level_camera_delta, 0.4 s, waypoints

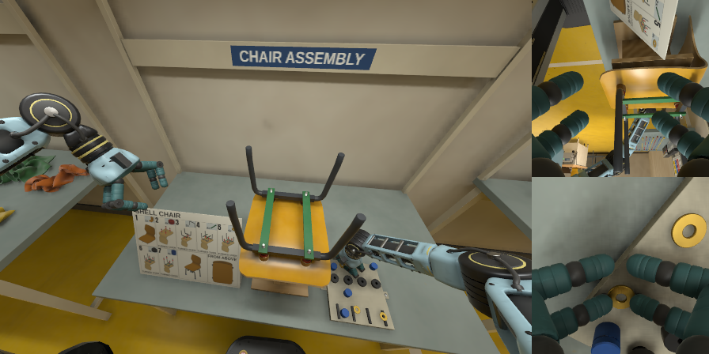R 339 790 288, 11 99 6, 52 0 -86, 7, tips 19 -12 109, 19 12 109, -19 15 109, -19 -14 109. L -276 337 275, 44 89 -11, 24 0 97, 54, tips 19 35 117, 19 -35 118, -19 -35 118, -19 35 118. Base. Camera 1504, 0 70 72, 100 0 0

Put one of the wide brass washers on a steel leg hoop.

R501502500500500500493t500506499i500494499m500498499r500501499 L500500500500500500500t500500499i500500500m500500500r500501500 B500500500
